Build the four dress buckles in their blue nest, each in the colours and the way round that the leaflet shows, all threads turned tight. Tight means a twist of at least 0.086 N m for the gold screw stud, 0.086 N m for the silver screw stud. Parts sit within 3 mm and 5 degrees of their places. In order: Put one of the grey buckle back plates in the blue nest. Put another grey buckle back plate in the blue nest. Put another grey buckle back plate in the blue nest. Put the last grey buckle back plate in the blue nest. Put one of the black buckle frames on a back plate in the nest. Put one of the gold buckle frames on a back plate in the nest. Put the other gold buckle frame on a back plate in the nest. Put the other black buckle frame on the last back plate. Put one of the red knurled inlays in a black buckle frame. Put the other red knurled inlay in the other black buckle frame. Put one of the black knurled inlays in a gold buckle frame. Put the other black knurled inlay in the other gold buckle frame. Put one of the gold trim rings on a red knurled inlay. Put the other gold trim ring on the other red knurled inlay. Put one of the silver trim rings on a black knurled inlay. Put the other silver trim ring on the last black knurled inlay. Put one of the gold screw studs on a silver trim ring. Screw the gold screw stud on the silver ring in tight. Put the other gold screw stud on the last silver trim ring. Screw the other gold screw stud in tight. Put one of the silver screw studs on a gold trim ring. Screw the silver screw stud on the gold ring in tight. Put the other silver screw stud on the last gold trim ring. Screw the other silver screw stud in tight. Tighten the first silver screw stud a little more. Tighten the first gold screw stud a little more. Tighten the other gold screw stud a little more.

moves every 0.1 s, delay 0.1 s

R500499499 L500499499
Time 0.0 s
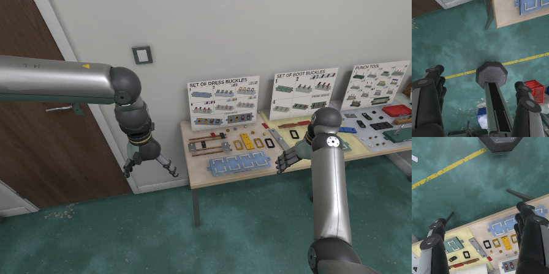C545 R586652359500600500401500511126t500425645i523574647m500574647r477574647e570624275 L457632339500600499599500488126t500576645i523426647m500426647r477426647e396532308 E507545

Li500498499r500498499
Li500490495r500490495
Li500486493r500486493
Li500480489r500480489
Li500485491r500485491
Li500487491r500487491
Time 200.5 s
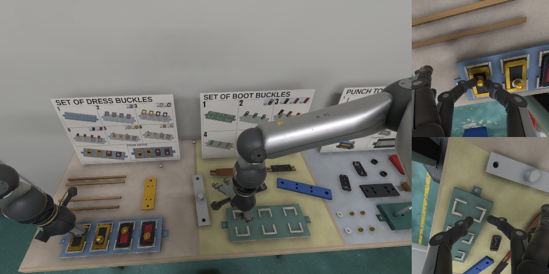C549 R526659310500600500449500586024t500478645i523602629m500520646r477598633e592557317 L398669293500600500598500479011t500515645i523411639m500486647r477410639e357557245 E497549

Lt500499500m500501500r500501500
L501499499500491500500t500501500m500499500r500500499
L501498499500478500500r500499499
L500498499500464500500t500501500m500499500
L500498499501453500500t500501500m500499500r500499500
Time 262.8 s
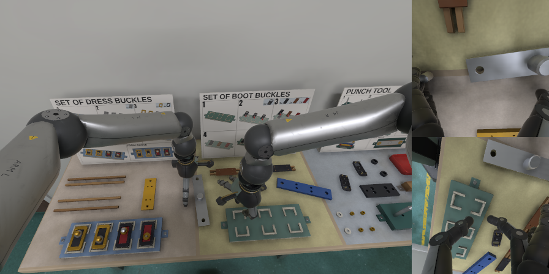C549 R530659312500600500453500588024t500478645i523602629m500520646r477598633e596557315 L484679345501600500494500400126t500602625i523399629m500399629r477402633e426573312 E497549

hold
L500499500
hold
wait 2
R497499503500492500500 L499486499
R495499508500482500500 L498472498
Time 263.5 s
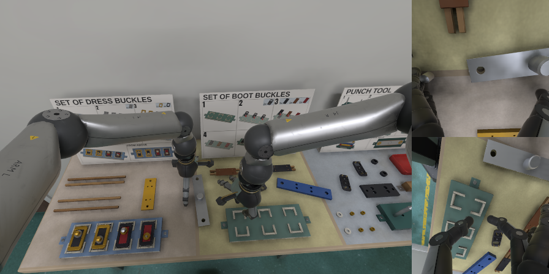C549 R529659312500600500451500587024t500478645i523602629m500520646r477598633e596557315 L484679345501600500494500400126t500602625i523399629m500399629r477402633e426573312 E497549

R492499513501472500500 L492458495e485475502
R490500516501464500500e487491506 L481455490
R489499519500460500500 L464466484500498500500
R489499520500459499500 L449485476
R489499520501458500500 L442496473499497500500
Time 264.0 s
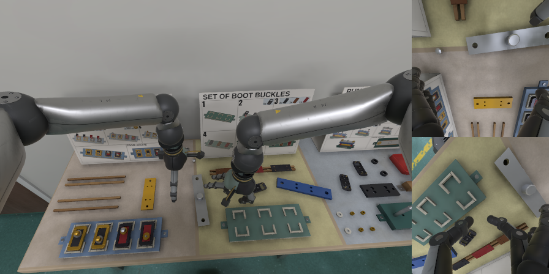C549 R525659321499600500410500544024t500478645i523602629m500520646r477598633e591553317 L473660340501600500496500400126t500602625i523399629m500399629r477402633e413562310 E497549

R488500519501457500500 L441498473499497500500e449495474
R490500519501458500500 L443499473500497501500e451493470
R490499520501458500500 L443498473500498501500
R490499519500458500500e481491505 L443498473499498500500
R490499519500458500500e477488505 L442498473499497500500
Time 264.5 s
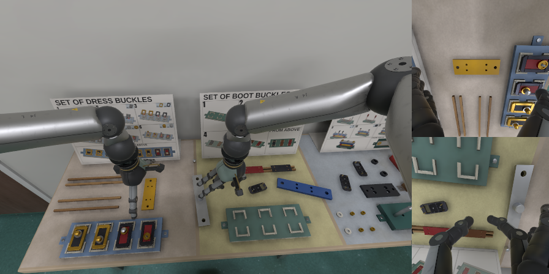C549 R519659332499600499405499468024t500478645i523602629m500520646r477598633e583550320 L442659326500600500501500400126t500602625i523399629m500399629r477402633e385559294 E497549

R490499520501458500500 L442498472500497500500
R490499520501459500500 L444498473500497500500
R490500519501458500500 L444499473499497501500
R491500519501458500500 L449498476500498501500
R491500519501459500500e476491502 L460498480500498501500
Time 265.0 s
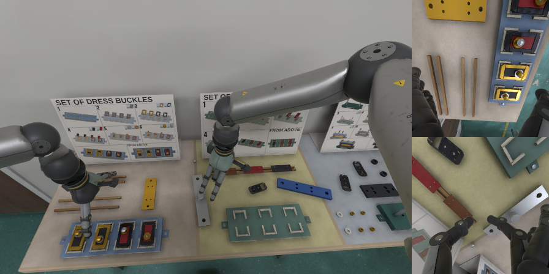C549 R513660343500600499456499410024t500478645i523602629m500520646r477598633e572545322 L411659312500600500506500400126t500602625i523399629m500399629r477402633e364558267 E497549

R492499518500463500500 L473498486
R494499514500470500500e484499501 L486499493
R497500510501480500500e494506501
R500500504501490500500e498506501
R501499501 L502498499
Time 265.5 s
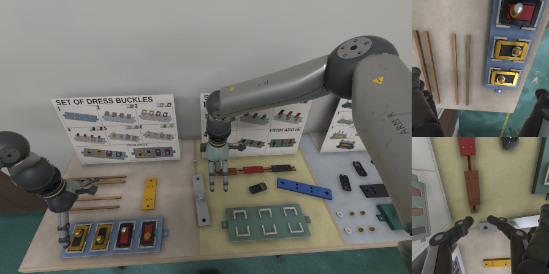C549 R510660351500600499509499400024t500478645i523602629m500520646r477598633e564543322 L401659307500600500507500400126t500602625i523399629m500399629r477402633e359557254 E497549

hold
hold
hold
hold
R502500499 L502499500
